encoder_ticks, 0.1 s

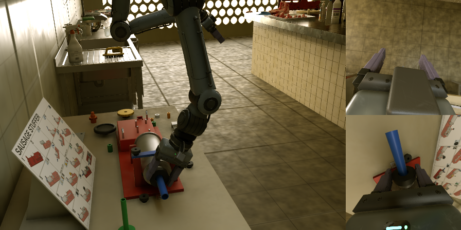R joints 25 68 -104 75 -39 4 8, 21 -520 74, -48 11 -87, -88 0 48, 61. L joints -15 6 0 125 -2 -70 2, 466 275 347, 64 6 -77, -3 -99 -10, 94. Torso joints 726. Base. Camera -101 -1440 643, 17 91 -37, 98 -20 -4
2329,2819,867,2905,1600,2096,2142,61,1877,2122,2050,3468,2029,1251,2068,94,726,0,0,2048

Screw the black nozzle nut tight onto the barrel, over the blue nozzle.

2372,2707,843,2750,1428,2181,2127,45,1877,2118,2053,3468,2025,1251,2067,94,726,0,0,2048
